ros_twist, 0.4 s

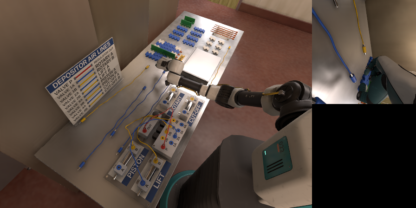R 481 -645 885, -12 -66 -74, 98 -18 0, 12, tips 17 28 106, 17 66 108, 6 44 74, -10 40 66, -22 40 59. Base. Camera 364 228 1688, 10 -58 -81, -96 -26 7

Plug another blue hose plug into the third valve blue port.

twist: {linear: {x: -0.002, y: 0.010, z: -0.053}, angular: {x: 0.00, y: 0.00, z: 0.00}}
gripper: {position: 0.011}
thumb: {thumb_x: 0.000, thumb_y: 0.000, thumb_z: 0.000}
index: {index_x: 0.000, index_y: 0.000, index_z: 0.000}
middle: {middle_x: 0.000, middle_y: 0.000, middle_z: 0.000}
ring: {ring_x: 0.000, ring_y: 0.000, ring_z: 0.000}
little: {little_x: 0.000, little_y: 0.000, little_z: 0.000}
cmd_vel: {linear: {x: 0.000, y: 0.000}, angular: {z: 0.000}}
